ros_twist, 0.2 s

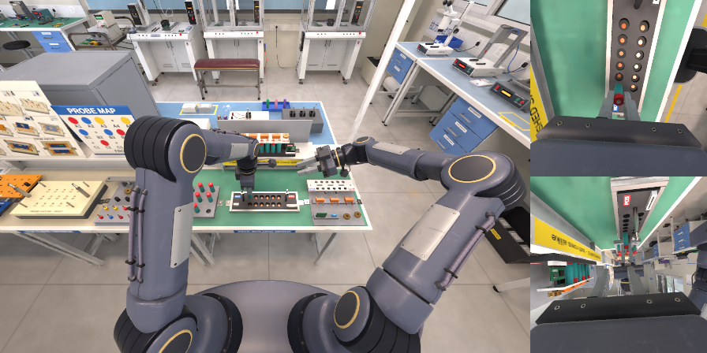R 534 -133 166, 0 91 -42, -100 0 0, 32. L 504 60 75, 0 0 -100, -100 0 0, 17. Base. Head 0 50. Camera 51 -1 696, 64 0 -77, 0 -100 0

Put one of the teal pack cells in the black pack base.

right_twist: {linear: {x: 0.000, y: 0.000, z: 0.000}, angular: {x: 0.00, y: 0.00, z: 0.00}}
right_gripper: {position: 0.032}
left_twist: {linear: {x: 0.000, y: -0.001, z: -0.007}, angular: {x: 0.00, y: 0.00, z: 0.00}}
left_gripper: {position: 0.000}
cmd_vel: {linear: {x: 0.000, y: 0.000}, angular: {z: 0.00}}
head: {pan: 0.00, tilt: 0.00}
